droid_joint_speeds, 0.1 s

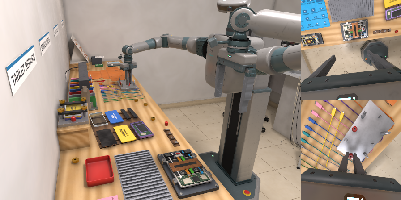R joints 82 80 -91 96 -92 82 -101, 507 -594 805, 0 0 -100, -88 -47 0, 19. L joints 7 108 14 123 -63 98 -144, 372 474 1071, 0 0 -100, 0 -100 0, 128. Torso joints 614. Base. Camera 829 1059 1361, -27 -88 -39, -96 29 1

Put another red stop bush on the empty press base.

[-0.03, 0.00, -0.02, 0.00, -0.01, -0.05, 0.01, 0.92, 0.00, 0.00, 0.00, 0.00, 0.00, 0.00, 0.00, 0.00, 0.000, 0.000, 0.000, 0.00]
